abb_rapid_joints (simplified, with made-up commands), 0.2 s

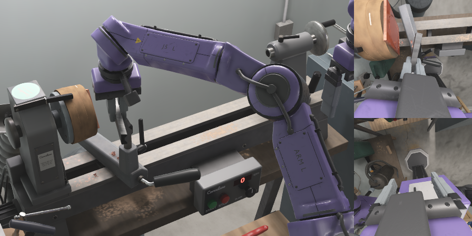R joints 153 12 81 91 112 117 -142, 291 44 1296, 0 0 -100, 0 -100 0, 94. L joints 130 -12 -48 63 77 -95 -21, 626 372 1153, 16 -4 -99, -25 -97 0, 13. Torso joints 776. Camera -306 756 1959, 67 -38 -63, -49 -87 2
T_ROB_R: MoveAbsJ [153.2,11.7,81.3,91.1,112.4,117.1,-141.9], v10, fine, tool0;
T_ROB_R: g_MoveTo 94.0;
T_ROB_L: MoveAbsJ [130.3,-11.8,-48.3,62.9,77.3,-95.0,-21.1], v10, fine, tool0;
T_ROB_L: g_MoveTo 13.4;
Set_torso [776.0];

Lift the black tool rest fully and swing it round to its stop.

T_ROB_R: MoveAbsJ [153.1,11.9,81.3,91.4,112.4,117.0,-141.7], v10, fine, tool0;
T_ROB_L: MoveAbsJ [130.6,-13.6,-49.8,64.5,76.7,-93.5,-9.7], v40, fine, tool0;
T_ROB_L: g_MoveTo 0.0;
